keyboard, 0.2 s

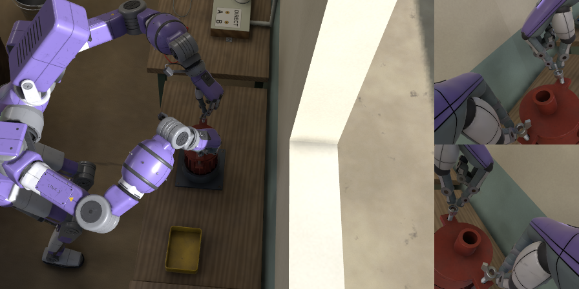R 17 1415 872, -1 100 2, 90 0 44, 0, tips 15 36 124, 17 50 125, 6 45 63, -11 43 56. L 23 1414 1019, -2 99 -15, -83 7 55, 0, tips 15 -37 124, 17 -51 125, 7 -45 62, -10 -43 56. Base. Camera 2404, 3 84 54, 100 -4 0

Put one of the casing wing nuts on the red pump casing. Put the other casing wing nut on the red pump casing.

L> f1 w1 k1
